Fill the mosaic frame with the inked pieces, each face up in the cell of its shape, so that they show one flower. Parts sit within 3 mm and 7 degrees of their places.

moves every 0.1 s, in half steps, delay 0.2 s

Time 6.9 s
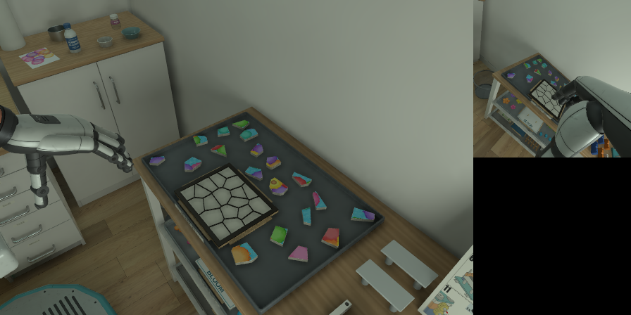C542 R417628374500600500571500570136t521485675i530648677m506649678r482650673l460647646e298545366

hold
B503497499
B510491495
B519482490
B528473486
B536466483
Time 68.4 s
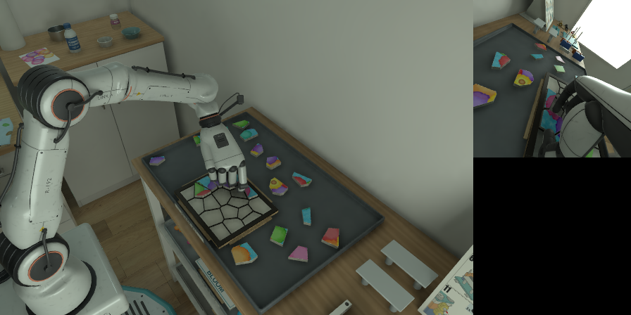C542 R491698436503600501542499409024t524535655i524598657m509562594r486558582l469557575e411590391

Rm500500507r500499505l500500503
R500490498r500500503l500500502
R500480500t500501500i500499500r500500503l500500502
R499474504500498498500m500500501r500500503l501500502
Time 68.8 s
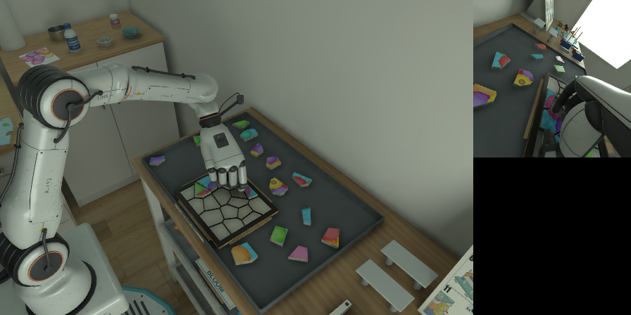C542 R491697436503600501542499409024t524535655i524598657m509561604r486556590l469556581e411590391

R495474511500494500500r499500503l501500503
R492480535500478500500
R490488561500462500500r500501501l500500502
R485496589500448502500
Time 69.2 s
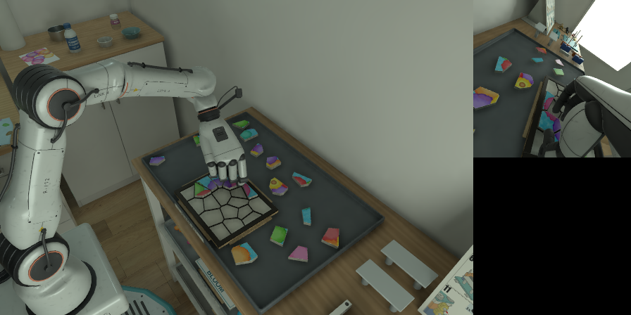C542 R490693440503600501549499413022t524536655i524597657m509561605r486556593l470556584e409589391

R481498605500440502500
R479498614500434500500
R480498617502432500500
R480498619502430500500
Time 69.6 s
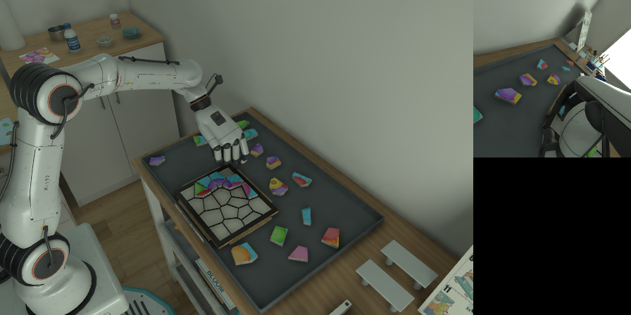C542 R486693465501600500585499447022t524536655i524597657m509561605r486557594l470556585e406590395

R481498615502432500500
R480498610504434501500
R481500605504438501500
R485506581504452499500
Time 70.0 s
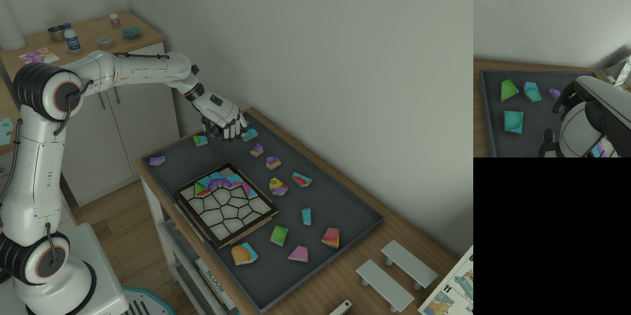C542 R483693487500600498599500488022t524536655i524597657m509561605r486557594l470556585e405592400

R491512553504468499500
R496514526504484499500
R500510508504494499500
R500506498
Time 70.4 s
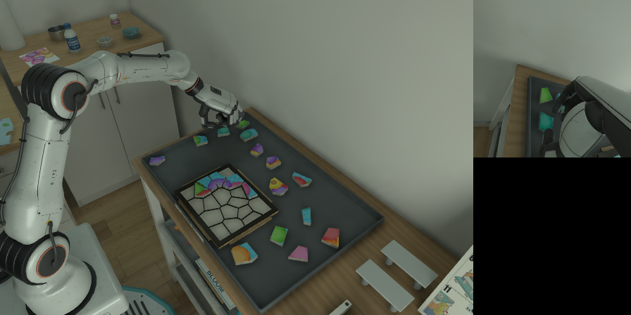C542 R480696501500600498599500515022t524536655i524597657m509561605r486557594l470556585e406595404

R500500498502500500500
hold
hold
hold
hold
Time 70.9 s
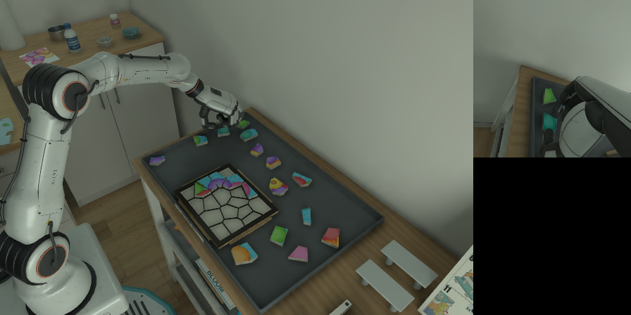C542 R480697501500600500599500515022t524536655i524597657m509561605r486557594l470556585e406595404

R501498496
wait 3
R501506496
R501512496
R499516496
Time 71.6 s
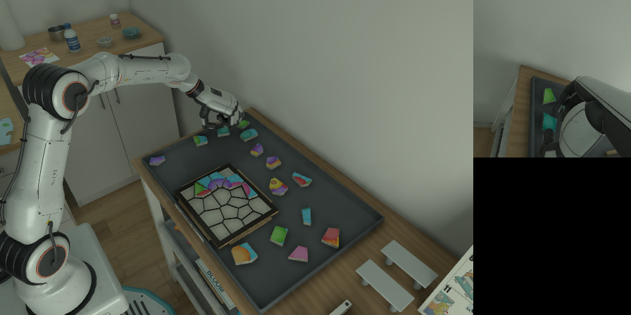C542 R481697501500600500599500515022t524536655i524597657m509561605r486557594l470556585e406595404

R499512498t500503500i500497500
R500508498t500505500i500495500
R500502498i500495500
Ri500499500
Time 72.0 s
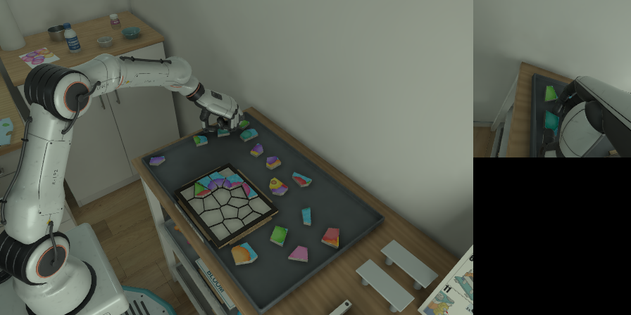C542 R481700501500600499599500515020t524538655i524596657m509561605r486557594l470556585e406596405

Rt500499499i501498499
Rt500501498i501496498m500500498r500500498l500500498
Rt500504497i501493497m500499495r500500496l501500496
Rr500500496l501501496
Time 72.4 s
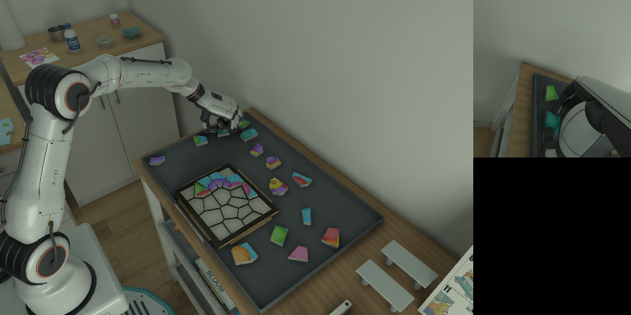C542 R481701501500600499599500515018t524539655i525594657m509561605r486557594l470556585e406596405

Rt501507498m500500495r500500496l501501496
Ri501494498m500500495r500500496l501501497
R500496498m500500496r499500496l501501497
R500492498m500500496r499501496l500501497
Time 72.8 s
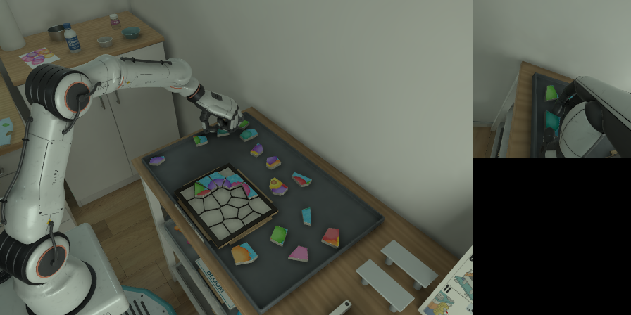C542 R481701501500600499599500515018t524538654i524593656m509561598r486557588l470557579e406596405

R499486498m500500496r500501496l500501497
R499480498m500500496r500501496l500501497
R499472496m500501497r500501497l500501497
R500470492500494500500
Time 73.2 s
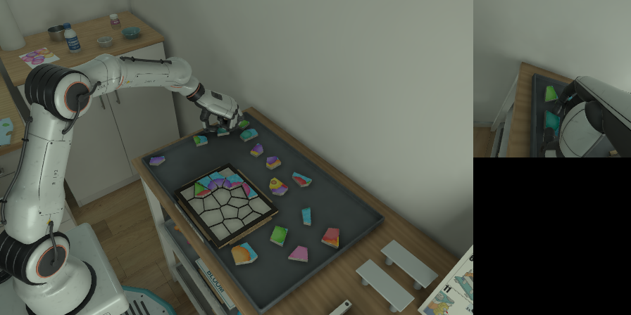C542 R481699501500600500599500515017t524538655i524593657m509561593r486558583l470558575e406595404

R503472480500480500500m500502498r499502498
R504480466500468500500
R505488452502454500500
R503496443501446502500m500501499r500502499
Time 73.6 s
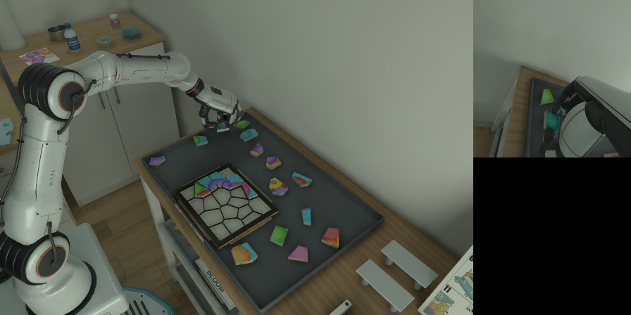C542 R481693498500600499597500525018t524538655i524593657m509563590r486559580l469559573e405591398

R503498445501450502500
R502498455502456500500
R503498462500462500500
R504496464500466500500
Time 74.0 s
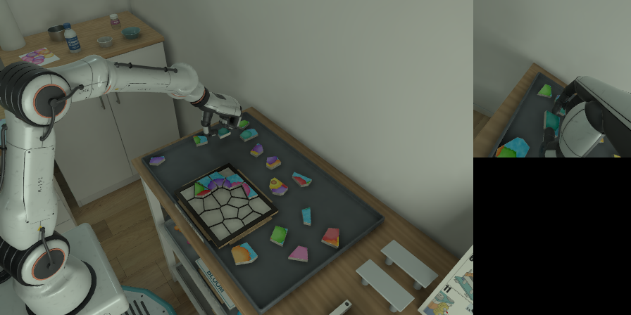C542 R482693488500600499581500559019t524538655i524593657m509564589r486561579l469559573e404585386

R504498466501468502500
R504498466501470502500
R504498466501470502500
R502496467500468500500
